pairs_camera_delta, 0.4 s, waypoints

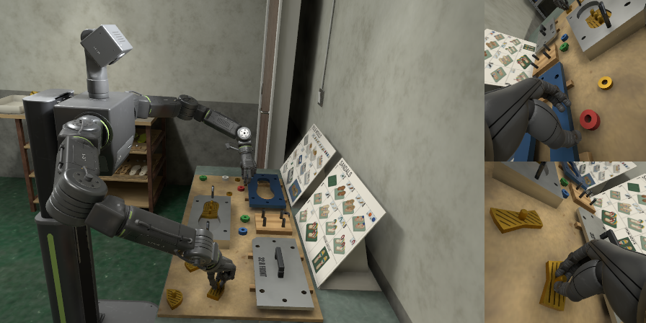R -69 341 990, -6 94 35, 58 -25 78, 5, tips 13 30 104, 20 47 105, 5 47 105, -8 34 55, -18 33 50. L 12 81 1600, -6 93 36, -28 -36 89, 38, tips 12 -14 104, 20 -65 105, 5 -65 105, -8 -34 55, -18 -33 50. Base. Camera 714, 6 -93 -36

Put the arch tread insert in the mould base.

R: position x=-2 y=-44 z=+10 rotation rx=-0.8 ry=+6.2 rz=+2.5 grip=-5 thumb thumb_x=+1 thumb_y=+11 thumb_z=-4 index index_x=-2 index_y=-6 index_z=-2 middle middle_x=+0 middle_y=-6 middle_z=-3 ring ring_x=+0 ring_y=+0 ring_z=-3 little little_x=+1 little_y=+0 little_z=-3 | L: position x=+0 y=+0 z=+0 rotation rx=-0.1 ry=+0.0 rz=+0.0 grip=-1 thumb thumb_x=+0 thumb_y=+0 thumb_z=+0 index index_x=+0 index_y=+0 index_z=+0 middle middle_x=+0 middle_y=+0 middle_z=+0 ring ring_x=+0 ring_y=+0 ring_z=+0 little little_x=+0 little_y=+0 little_z=+0 | base forward=+0 left=+0 turn_left=+0.0
